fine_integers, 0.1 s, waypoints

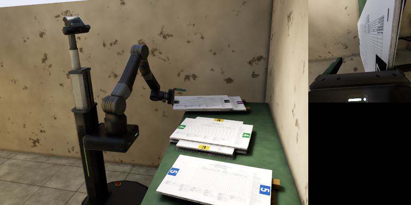R 426 461 924, 98 15 -11, -11 -2 -99, 110. Base. Camera 777 -1440 1562, -28 90 -33, 96 28 -6
42584,46106,92436,-13645,11702,-10454,10953,0,0,0

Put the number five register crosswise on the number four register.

42001,45927,92465,-13622,11671,-10488,10953,-30,23,-8
